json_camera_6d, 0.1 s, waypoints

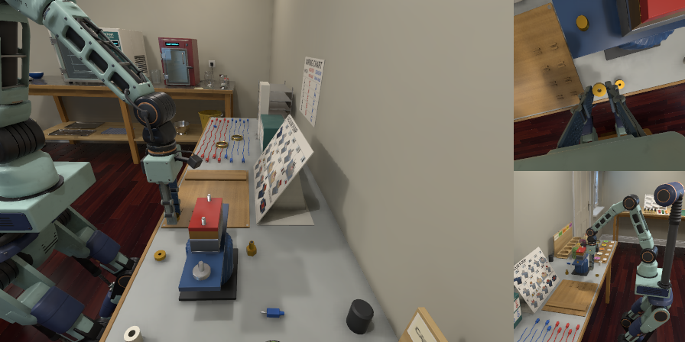R -227 114 643, -3 88 47, 4 47 -88, 29. Base. Camera 514, 3 -88 -47
{"arm": {"position": [-0.227, 0.114, 0.643], "rotation": [0.999, 0.006, 0.050, 0.041, 0.471, -0.881], "gripper": 0.029}, "base": [0.000, 0.000, 0.000]}

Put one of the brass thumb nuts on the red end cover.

{"arm": {"position": [-0.215, 0.040, 0.598], "rotation": [0.962, -0.097, 0.254, 0.270, 0.464, -0.844], "gripper": 0.021}, "base": [0.000, -0.001, 0.000]}
